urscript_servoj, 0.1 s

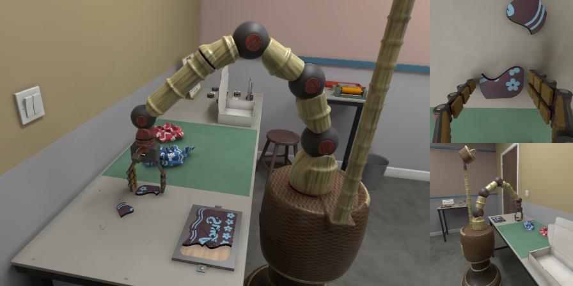R joints -8 22 26 85 0 47 100, 638 86 21, 0 0 -100, 100 -4 0, 96. Torso joints 118. Base. Camera 346 977 653, 5 -90 -43, -100 -8 5
servoj([-0.1411, 0.3871, 0.4541, 1.4835, -0.0029, 0.8123, 1.7497])
rq_move(70)
set_torso([0.118])
set_base([0.000, 0.000, 0.0000])

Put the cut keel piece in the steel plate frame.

servoj([-0.1415, 0.3862, 0.4548, 1.4848, -0.0029, 0.8110, 1.7501])
rq_move(104)
